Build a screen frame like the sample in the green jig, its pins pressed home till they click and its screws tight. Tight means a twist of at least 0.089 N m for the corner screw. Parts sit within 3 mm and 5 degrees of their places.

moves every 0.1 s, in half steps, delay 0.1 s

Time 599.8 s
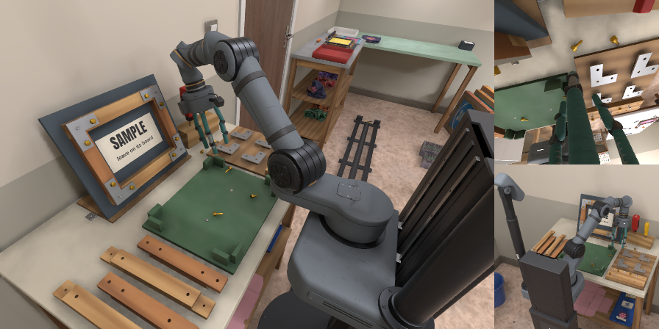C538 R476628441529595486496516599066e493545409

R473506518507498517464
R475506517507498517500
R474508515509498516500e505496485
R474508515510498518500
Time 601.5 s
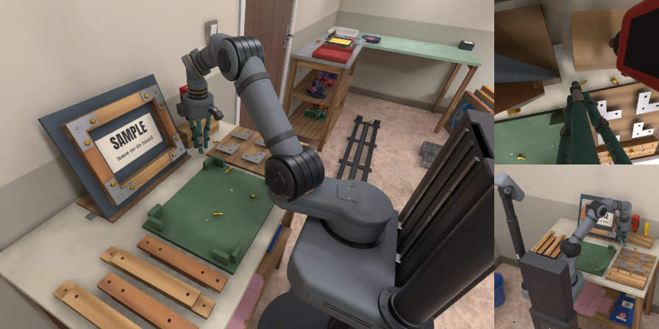C538 R463636450500600500490500600025e496543405

R500506504500520500500
R500516504500514500500
R501524502
R500526500
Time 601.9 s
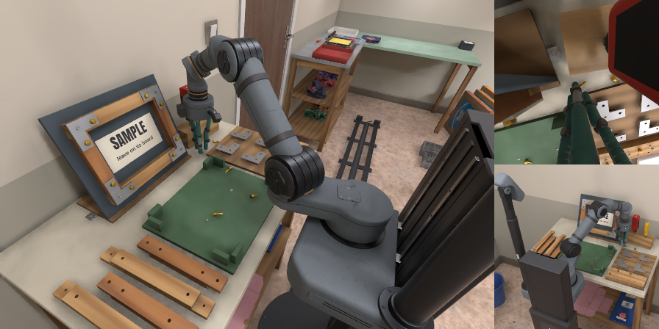C538 R463639451500600500500500600022e495544406

R499520498
R501512497
R501506497
R501502497
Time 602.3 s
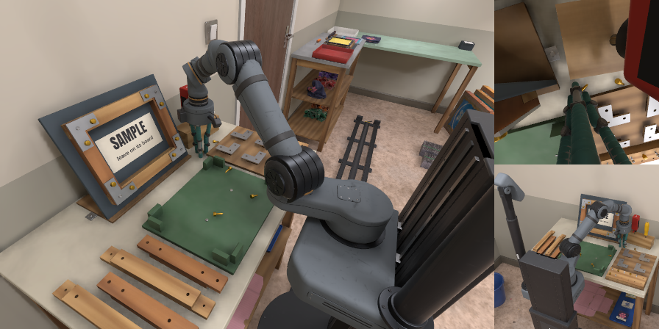C538 R463642450500600500500500600022e495546407

hold
hold
R502500499500502500491
hold
R500500500500500500500
